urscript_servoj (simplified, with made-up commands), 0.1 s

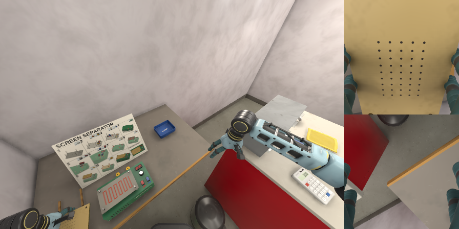R joints 47 61 -56 115 70 -94 -42, 418 -257 255, 0 0 -100, 0 100 0, 112, tips 19 -66 131, 19 66 131, -19 66 131, -19 -66 131. L joints -49 13 38 121 35 -84 0, 156 450 94, 0 0 -100, -91 -41 0, 107, tips 18 61 131, 19 -62 131, -19 -63 131, -19 61 132. Torso joints 921. Base. Head 0 43. Camera 135 1 776, 73 0 -68, 0 -100 0
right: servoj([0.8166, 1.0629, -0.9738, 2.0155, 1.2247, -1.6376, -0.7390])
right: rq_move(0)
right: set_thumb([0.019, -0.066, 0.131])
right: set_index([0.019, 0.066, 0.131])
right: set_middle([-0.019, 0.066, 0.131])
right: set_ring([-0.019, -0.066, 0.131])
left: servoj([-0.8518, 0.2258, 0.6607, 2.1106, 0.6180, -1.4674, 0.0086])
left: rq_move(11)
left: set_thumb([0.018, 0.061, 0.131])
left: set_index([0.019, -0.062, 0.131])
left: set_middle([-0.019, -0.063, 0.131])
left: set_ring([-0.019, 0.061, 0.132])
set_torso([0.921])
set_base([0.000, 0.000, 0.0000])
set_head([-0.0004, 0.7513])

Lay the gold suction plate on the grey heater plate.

right: servoj([0.8158, 1.0639, -0.9736, 2.0158, 1.2250, -1.6364, -0.7397])
left: servoj([-0.8471, 0.2284, 0.6813, 2.1769, 0.6270, -1.5379, 0.0614])
left: rq_move(45)
left: set_thumb([0.018, 0.027, 0.134])
left: set_index([0.019, -0.010, 0.131])
left: set_middle([-0.019, -0.011, 0.132])
left: set_ring([-0.019, 0.012, 0.132])
